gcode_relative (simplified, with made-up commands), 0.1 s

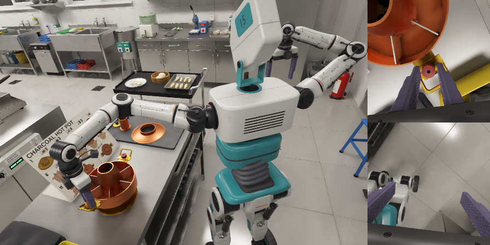R 299 -309 329, 0 0 -100, 0 -100 0, 128. L -60 716 154, 0 0 -100, -82 -57 0, 32. Base. Camera -675 431 859, 81 -15 -57, -24 -97 -8

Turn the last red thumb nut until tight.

T2 G91 G1 X0.0 Y0.0 Z0.0 A0.0 B0.0 C0.0 S0.3
